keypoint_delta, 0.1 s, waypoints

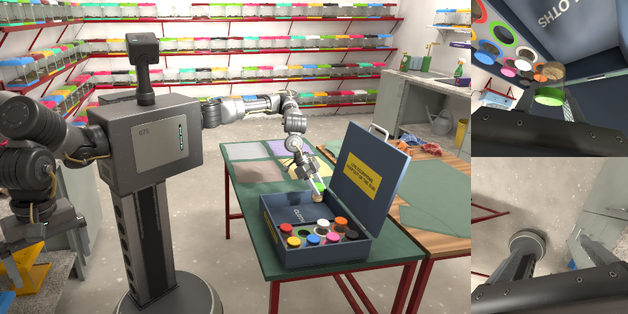R -354 445 471, 0 100 0, -73 0 -68, 110. L 329 637 1074, 49 79 -37, 61 0 79, 45. Base. Camera 799, 0 42 91, 100 0 0

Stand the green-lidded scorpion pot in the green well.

R500500499500500501500500501 L463502430499501525530500528 B500500500
